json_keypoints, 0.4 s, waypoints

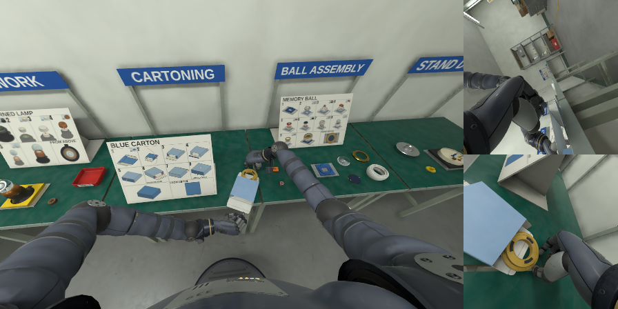R 597 -167 16, 7 -3 -100, 43 90 0, 15, tips 15 25 124, 15 68 125, 6 43 74, -10 40 66, -21 39 59. L 354 -78 30, 68 -70 -19, 71 70 -7, 0, tips 21 -44 80, 18 -48 124, 6 -43 75, -10 -40 66, -22 -39 60. Base. Head -6 50. Camera 127 -8 712, 64 -7 -77, -10 -99 0
{"right": {"points": [588.1, -163.2, 135.7, 589.1, -182.9, 16.0, 604.5, -150.9, 16.1], "thumb": [14.8, 25.4, 124.1], "index": [15.5, 68.3, 125.2], "middle": [6.1, 43.5, 74.0], "ring": [-9.9, 40.2, 66.0], "little": [-21.3, 39.4, 59.1]}, "left": {"points": [272.0, 6.3, 53.2, 361.0, -71.2, 29.7, 346.9, -85.3, 31.0], "thumb": [21.0, -44.1, 80.2], "index": [17.7, -47.5, 124.5], "middle": [6.2, -43.5, 74.7], "ring": [-10.2, -39.9, 66.0], "little": [-22.5, -39.2, 59.6]}, "base": [0.0, 0.0, 0.000], "head": [-0.104, 0.873]}

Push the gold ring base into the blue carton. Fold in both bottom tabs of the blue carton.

{"right": {"points": [561.0, -147.6, 134.9, 534.3, -154.7, 16.8, 549.7, -122.9, 16.7], "thumb": [14.8, 25.5, 124.1], "index": [14.5, 68.4, 125.3], "middle": [5.7, 43.5, 73.6], "little": [-21.1, 39.4, 59.2]}, "left": {"points": [272.1, 6.4, 53.2, 361.1, -71.2, 29.6, 347.0, -85.3, 31.0], "thumb": [21.5, -45.0, 80.5], "index": [17.3, -47.9, 124.2], "middle": [6.2, -43.3, 75.0], "ring": [-10.0, -39.8, 66.8]}}
